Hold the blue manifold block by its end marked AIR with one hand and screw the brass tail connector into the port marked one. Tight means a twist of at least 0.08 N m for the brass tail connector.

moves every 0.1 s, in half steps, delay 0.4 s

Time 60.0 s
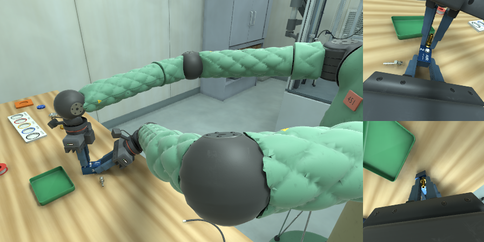C530 R418628399500600500512500599013e512566485 L426633400415550483480500598030e516550304

R504498499502602500500
R504496499502560500500
R504496499500522500500
hold
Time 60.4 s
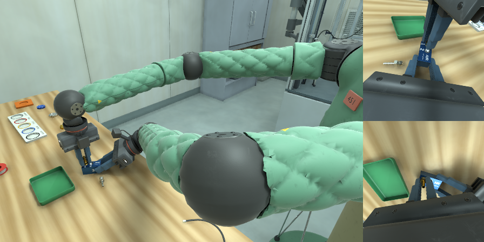C530 R418628399500600500580500560013e512567485 L426633400415550483480500598030e517550304

hold
R502496500502512500500
R502496500502524500500
R504496499500528500500
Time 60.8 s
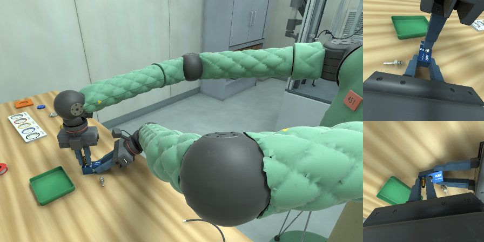C530 R418628399500600500599500515013e512567485 L427633400415550483481500598030e517550304

R504496501500528500500
R504496501502528500500
R504496499502528500500
R504496499500500500500 L501496498500500500500
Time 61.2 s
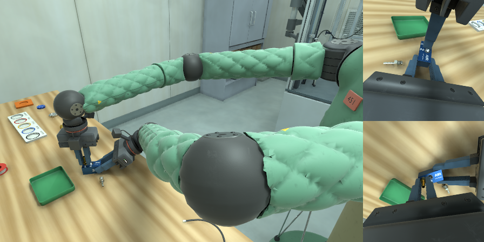C530 R418628399500600500600500506013e512568485 L426633400415550483481500598030e517550304

hold
L502496500
hold
hold
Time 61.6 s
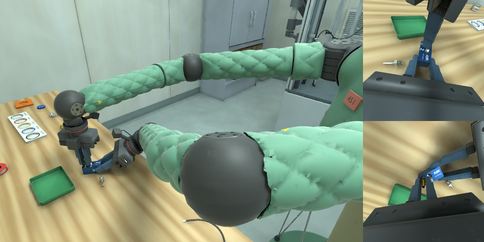C530 R418628399500600500599500485013e512568485 L427633400415550484481500598030e517550303

hold
R503496497500504500500
R503496497500508500500
R503496497500510500500
R501496498500510500500
hold
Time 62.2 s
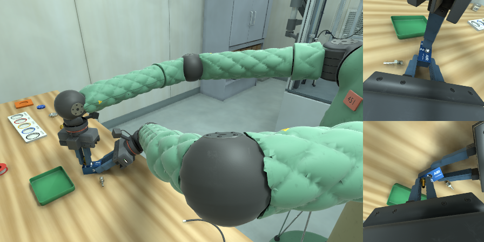C530 R418628399500600500600500490013e512568485 L427633400415550483481501598030e517550303

R504496499500504500500
hold
hold
R503496497500502500520
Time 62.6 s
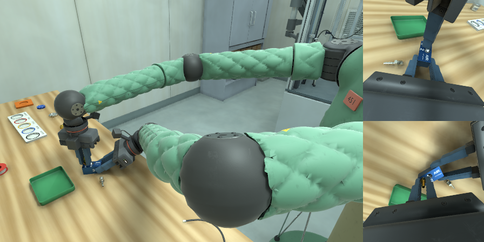C530 R418628399500600500599500485013e512568485 L427633400415550484482501598030e517549303

hold
hold
hold
R502494500 L502496500500500500514
R502484500
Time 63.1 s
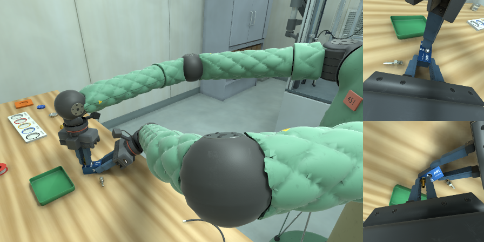C530 R418628399500600500599500484013e512568485 L427633400415550484482501598030e517549303

R502472500 L505494497
R502460500 L514490499
R502452500 L521482503
R503450505 L532474504
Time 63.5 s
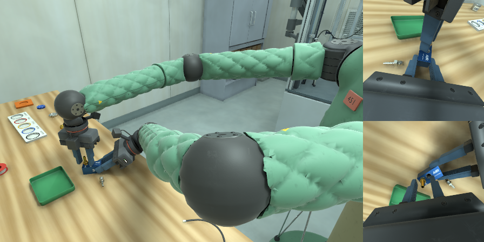C530 R418628399500600500599500484033e512568485 L427633400415551483481501598030e517550303

R505452513 L539468507
R507454521 L543464508e499488504
R508458525 L541466506e500486502
R509464529 L538468505e500490502
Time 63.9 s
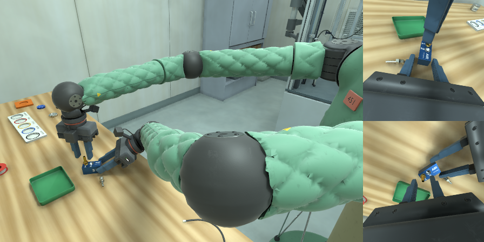C530 R418620399500600500599500483033e512565486 L429632400415550483481501598044e517549303

R507470527 L534472504
R505470519 L528474503
R505480513 L521484501
R504490507 L510488500
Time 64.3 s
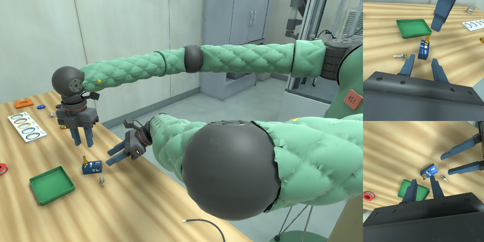C530 R419611404499600500599501484033e513560490 L438625402415550484481501598044e517543301

hold
hold
R503496497
hold
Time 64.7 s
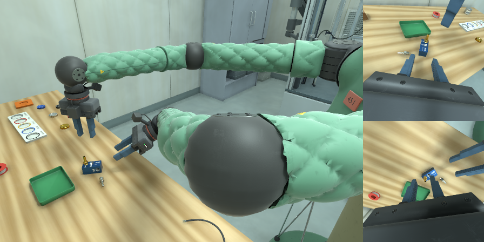C530 R420606409500600500599500484033e514558494 L443620403415550484481501598044e518541300

L504496499
hold
R503496497 L504498501
hold
hold
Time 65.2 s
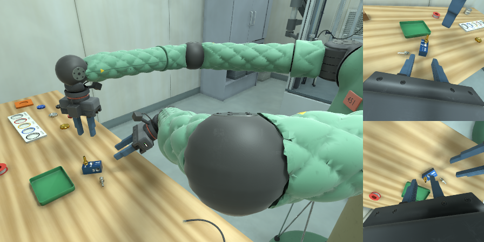C530 R420605409500600500599500483033e514558495 L444620403415550483481501598044e518540300

hold
hold
hold
hold
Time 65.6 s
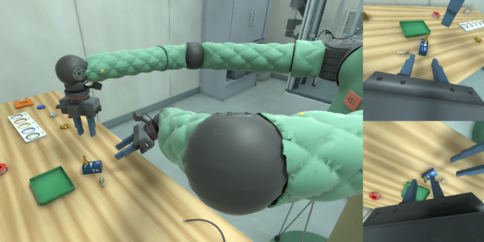C530 R420605409500600500599500483033e514558495 L444620404415550483481501598044e518540300

hold
hold
hold
hold
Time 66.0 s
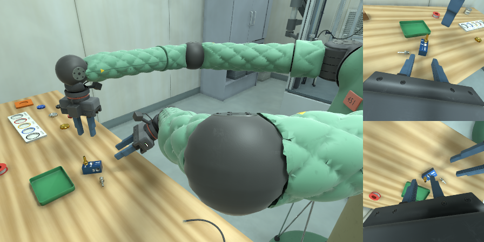C530 R420605409500600500599500483033e514558495 L444620404415550483481501598044e518540300

hold
hold
hold
hold
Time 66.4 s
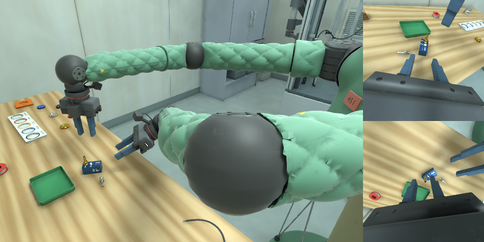C530 R420605409500600500599500483033e514558495 L444620404415550483481501598044e518540300

done
